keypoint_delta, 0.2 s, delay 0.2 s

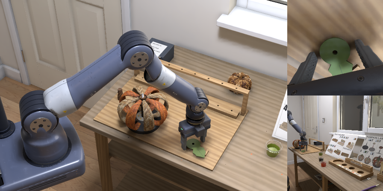R 163 1348 1189, 0 100 0, 89 0 46, 73. Base. Camera 2115, -1 68 73, 100 2 0

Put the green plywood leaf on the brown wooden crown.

R500500499525499513475499488 B500500500
